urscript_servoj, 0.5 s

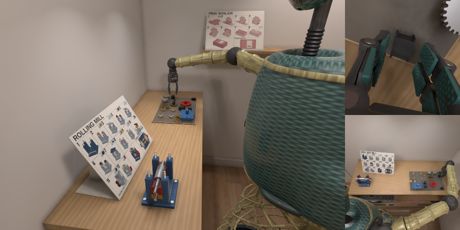R joints 98 46 66 57 105 78 -115, 928 -533 74, 0 0 -100, 84 55 0, 43. Torso joints 656. Base. Camera 43 771 624, 51 -74 -44, -83 -56 -1
servoj([1.7153, 0.7945, 1.1493, 0.9943, 1.8347, 1.3621, -2.0004])
rq_move(157)
set_torso([0.656])
set_base([0.000, 0.000, 0.0000])

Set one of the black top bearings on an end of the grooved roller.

servoj([1.6805, 0.7888, 1.1457, 0.9850, 1.8343, 1.3257, -2.0038])
